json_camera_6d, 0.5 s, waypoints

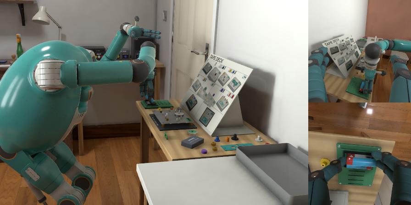R -36 -34 1677, -3 95 30, -37 -29 88, 56, tips 0 -36 145, 12 33 146, -12 41 147. L -42 -346 1735, 49 32 -81, -87 12 -48, 126, tips 0 75 145, 12 -74 147, -12 -74 147. Base. Camera 497, 2 -96 -28
{"right": {"position": [-0.036, -0.034, 1.677], "rotation": [-0.928, 0.084, -0.363, -0.371, -0.288, 0.883], "gripper": 0.056, "thumb": [0.000, -0.036, 0.145], "index": [0.012, 0.033, 0.146], "middle": [-0.012, 0.041, 0.147]}, "left": {"position": [-0.042, -0.346, 1.735], "rotation": [0.056, -0.938, -0.343, -0.867, 0.125, -0.482], "gripper": 0.126, "thumb": [0.000, 0.075, 0.145], "index": [0.012, -0.074, 0.147], "middle": [-0.012, -0.074, 0.147]}, "base": [0.000, 0.000, 0.000]}

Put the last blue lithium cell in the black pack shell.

{"right": {"position": [-0.038, -0.027, 1.677], "rotation": [-0.933, 0.083, -0.349, -0.358, -0.281, 0.890], "gripper": 0.042, "thumb": [0.000, -0.031, 0.145], "index": [0.012, 0.033, 0.146], "middle": [-0.012, 0.034, 0.146]}, "left": {"position": [-0.042, -0.346, 1.735], "rotation": [0.055, -0.937, -0.344, -0.867, 0.126, -0.482], "gripper": 0.126, "thumb": [0.000, 0.075, 0.145], "index": [0.012, -0.074, 0.147], "middle": [-0.012, -0.074, 0.147]}, "base": [0.000, 0.000, 0.000]}
